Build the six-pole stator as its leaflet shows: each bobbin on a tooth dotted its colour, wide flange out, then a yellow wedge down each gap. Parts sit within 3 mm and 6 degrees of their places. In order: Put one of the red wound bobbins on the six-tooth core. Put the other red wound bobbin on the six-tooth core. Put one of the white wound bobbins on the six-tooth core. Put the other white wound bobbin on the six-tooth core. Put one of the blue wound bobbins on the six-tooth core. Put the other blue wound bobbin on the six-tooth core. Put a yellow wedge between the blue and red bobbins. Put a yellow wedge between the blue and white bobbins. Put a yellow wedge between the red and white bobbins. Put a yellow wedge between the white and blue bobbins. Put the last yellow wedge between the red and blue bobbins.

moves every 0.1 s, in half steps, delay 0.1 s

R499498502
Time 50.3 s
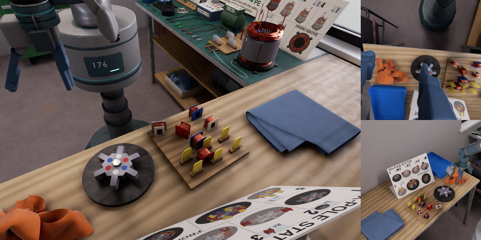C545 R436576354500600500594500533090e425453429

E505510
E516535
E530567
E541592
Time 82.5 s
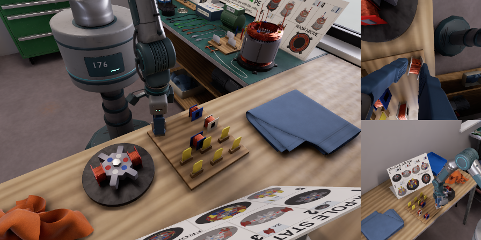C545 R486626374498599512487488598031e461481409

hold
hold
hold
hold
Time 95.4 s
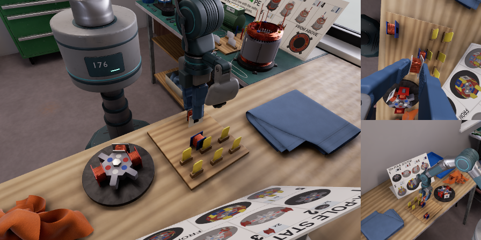C545 R512604357506599489546488412025e466474419

R407502417497526501500
R405504416499526502500
R405502415499526502500
R406502417498526501500
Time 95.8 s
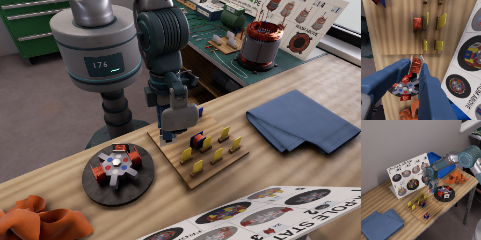C545 R493605340503599488529488405025e457477410

R406502416498526501500
R408504418498524500500
R413508422498520500500
R423516431498516502500
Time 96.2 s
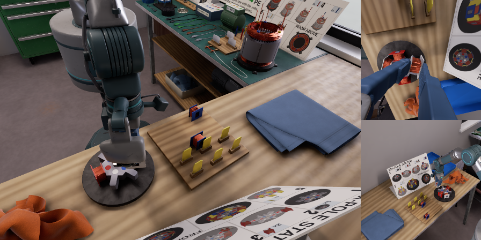C545 R474606322501599488511488401025e447483401

R444528450498512502500
R465540470
R484552488498504500500
R496558498
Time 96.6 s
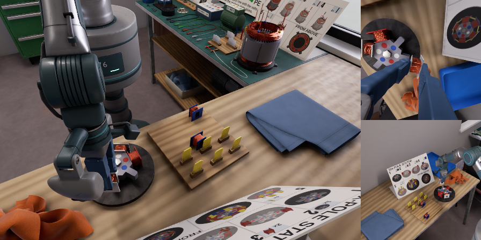C545 R461612310499599487502487401025e442491393

R502550504
R502532504
R500514504
R500504502
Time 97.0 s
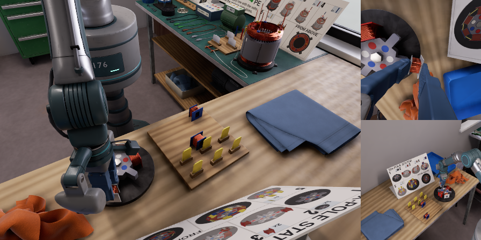C545 R460623310499599487501487401025e442497390

hold
hold
R500498502
hold
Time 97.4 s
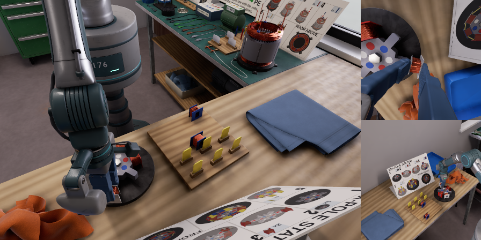C545 R460624310499599487501487401025e442498390

hold
hold
R502496504
R504496504
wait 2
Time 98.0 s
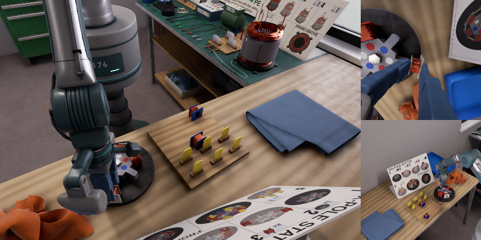C545 R461624310499599487501487401025e442498390

hold
R500498504
R500502506
R500502510
R500500514
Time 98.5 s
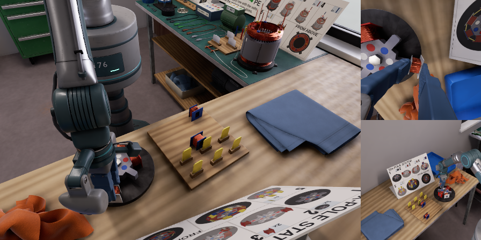C545 R461625311499599487501487401025e443498390

R500498514
R498498514
R498498514
R500498518
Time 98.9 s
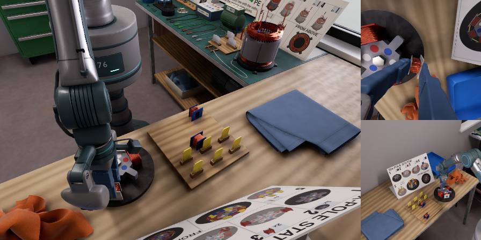C545 R461625313499599486501486401025e443497390

R502496520
R502496514
R502496514
R502496514500500500500
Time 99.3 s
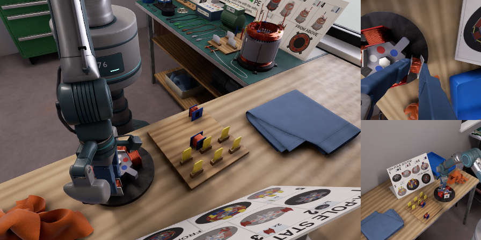C545 R461625316499599487501487401025e443495391

R500496514
R500496514
R502496514
R502496512
